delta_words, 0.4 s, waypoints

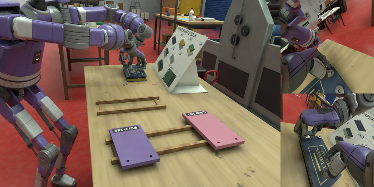R -16 373 1154, 1 100 0, 65 -1 76, 45, tips 15 16 124, 21 75 126, 4 77 126, -12 78 122. L -71 373 1277, 0 100 0, 100 0 -3, 9, tips 24 -35 123, 23 -60 125, 5 -59 124, -10 -41 58. Base. Camera 419, 1 41 91, 100 -3 0

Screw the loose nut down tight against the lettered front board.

R down 6 near 1 tipleft 1 open 1t500502500i500502500m500500500r500500500 L right 0 cw 31 close 8t493489496i500505498m501503499r500499498 B500500500
